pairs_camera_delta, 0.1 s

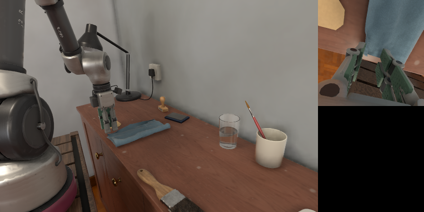R -199 77 809, 8 93 36, 54 27 -80, 32. Camera 1208, -8 -93 -36

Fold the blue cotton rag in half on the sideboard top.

position x=+2 y=+1 z=-2 rotation rx=+0.4 ry=-0.1 rz=+0.1 grip=-22
